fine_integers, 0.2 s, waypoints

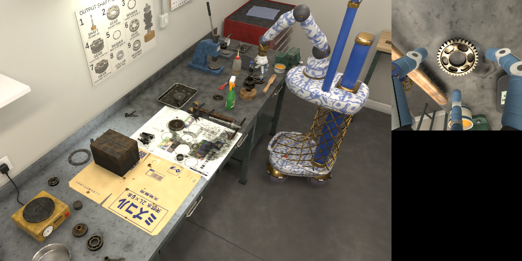R 407 122 64, -1 1 -100, 62 -78 -1, 99, tips 0 -58 146, 50 28 147, -50 29 147. Base. Camera -318 2015 1248, 42 -63 -66, -83 -56 1
40653,12188,6420,-29576,-10313,58,9889,0,-5791,14647,4960,2837,14686,-4968,2852,14681,0,0,0

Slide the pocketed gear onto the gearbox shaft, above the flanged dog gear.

40694,11459,5617,-29612,-10194,22,9952,0,-5800,14643,5006,2837,14682,-4976,2885,14678,3,-36,-1
